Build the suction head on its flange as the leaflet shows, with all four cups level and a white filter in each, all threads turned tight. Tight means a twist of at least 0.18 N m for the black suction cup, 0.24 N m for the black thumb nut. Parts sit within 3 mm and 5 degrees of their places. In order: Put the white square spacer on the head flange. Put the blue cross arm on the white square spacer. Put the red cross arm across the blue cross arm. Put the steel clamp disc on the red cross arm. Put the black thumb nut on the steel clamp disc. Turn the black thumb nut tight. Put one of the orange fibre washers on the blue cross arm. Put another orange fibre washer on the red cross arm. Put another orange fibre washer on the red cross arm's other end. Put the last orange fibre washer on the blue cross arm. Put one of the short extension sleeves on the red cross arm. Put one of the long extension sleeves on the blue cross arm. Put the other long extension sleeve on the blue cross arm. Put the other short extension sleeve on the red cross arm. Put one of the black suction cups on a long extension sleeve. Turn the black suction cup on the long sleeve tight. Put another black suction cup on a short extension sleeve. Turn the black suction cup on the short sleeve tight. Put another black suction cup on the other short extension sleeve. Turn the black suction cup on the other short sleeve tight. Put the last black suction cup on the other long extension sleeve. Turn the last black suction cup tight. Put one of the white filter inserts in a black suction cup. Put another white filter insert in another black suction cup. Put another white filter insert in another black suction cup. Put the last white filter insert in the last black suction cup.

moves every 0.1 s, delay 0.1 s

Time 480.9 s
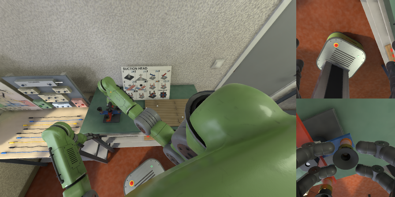C552 R444661352500600500598500480026t518479631i518521631m482522631r482479631e502606300 L405670287500600500544500590126t518574647i518426647m482426647r482574647e447627225 E465552

R501500499500444500500
R501499499500445500500
R501499500500445500500e500496501
R501499500500445500500
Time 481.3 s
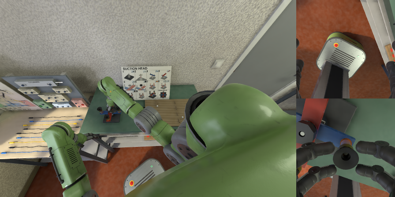C552 R444661352500600500582500557026t518479631i518521631m482522631r482479631e502603300 L405670287500600500544500590126t518574647i518426647m482426647r482574647e447627225 E465552

R501499500500457500500e500500501
R501499499500478501500
hold
R501499500500499500500
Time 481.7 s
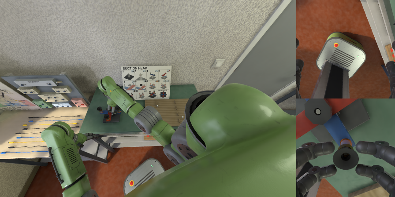C552 R444660352500600500545500589026t518479631i518521631m482522631r482479631e502602300 L405669287500600500544500590126t518574647i518426647m482426647r482574647e447627225 E465552

hold
hold
R500500499500502500500t500505500i500495500m500495500r500505500
R500500499500503500500
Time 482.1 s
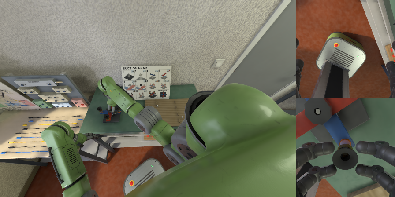C552 R444660352500600500545500589025t518479631i518521631m482521631r482479631e502602300 L405669287500600500544500590126t518574647i518426647m482426647r482574647e447626225 E465552

R501499499500503500500t500504500i500495500m500495500r500505500
R501499499500503500500t500503500i500495500m500495500r500505500
R501499499500503500500i500495500m500495500r500505500
R501499499500506500500t500498499i500499499m500499499r500501499
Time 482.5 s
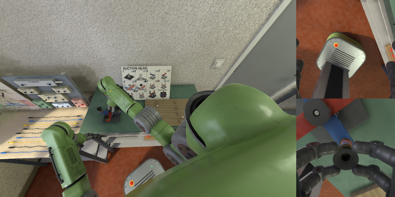C552 R444660352500600500549500587014t518485631i518515631m482516631r482485631e502602300 L405669287500600500544500590126t518574647i518426647m482426647r482574647e447626225 E465552

R501499499500524500500t500500498i500496497m500496497r500504497
R501499499500545500500t500503497i500493495m500492495r500507495
R501499499501556500500t500505497i500491495m500490494r500509495
R500498499501558500500m500491496
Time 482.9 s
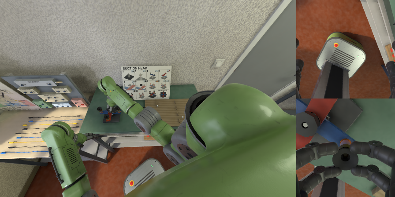C552 R445660352500600500581500558012t518484629i518513630m482514630r482486630e502604300 L405669287500600500544500590126t518574647i518426647m482426647r482574647e447626225 E465552

R500498499501558500500
R500498499500558501500t500504499m500493497
R500498499500558501500m500492496
R500498499500558500500
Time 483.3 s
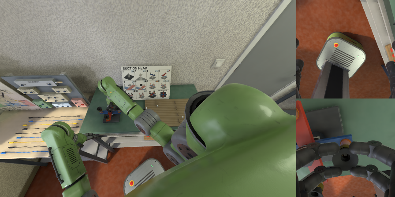C552 R444661352500600500598500480011t518485629i518512629m482513630r482487630e502608300 L405669287500600500544500590126t518574647i518426647m482426647r482574647e447626225 E465552

R500498500500558500500
R500498500500557500500
R501498499500557500500
R500498499500558500500
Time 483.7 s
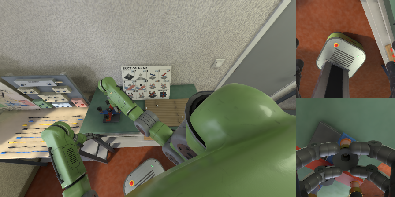C552 R444661352500600500551500414011t518486629i518512629m482513630r482487630e501613301 L405669287500600500544500590126t518574647i518426647m482426647r482574647e447626225 E465552

R500498500500558500500e497503503
R501498500500558500500
R501498500500558500500
R500498500500558500500
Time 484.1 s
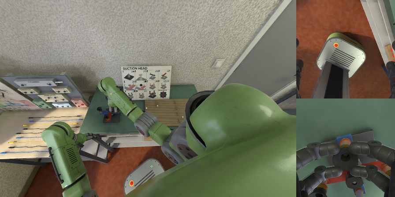C552 R444661352500600500471500404011t518486629i518512629m482513630r482487630e501616301 L405669287500600500544500590126t518574647i518426647m482426647r482574647e447627225 E465552

R501498500500558500500
R501498500500557500500
R501498500500551500500
R501498500500546501500
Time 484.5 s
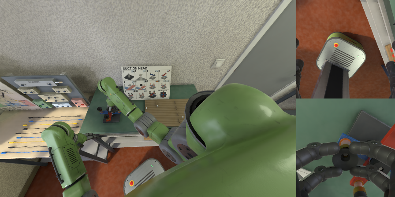C552 R444661352500600500410501456011t518486629i518512629m482513630r482487630e500619302 L405669287500600500544500590126t518574647i518426647m482426647r482574647e447627225 E465552

R501498500500543501500
R501498500500542500500
R501498501500542500500t500505498i500491496m500491496r500510496e497499502
R501497501500542500500
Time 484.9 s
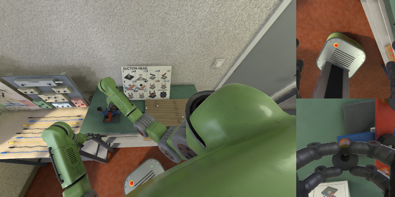C552 R444661352500600500401500515010t518486629i518511629m482512630r482488630e499622303 L405669287500600500544500590126t518574647i518426647m482426647r482574647e447627225 E465552

R501497500500542501500t500506498
R501497500500540501500m500491496r500510495
R501497500500531501500i500492496m500490496
R501497500500522500500t500506497
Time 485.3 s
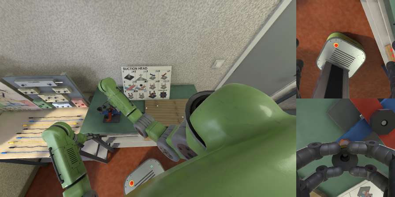C552 R444662352500600500425500566007t518486630i518509630m482512630r482489630e499624303 L405670287500600500544500590126t518574647i518426647m482426647r482574647e447627225 E465552

R501499499500492500500
hold
hold
Ri500491495r500510495
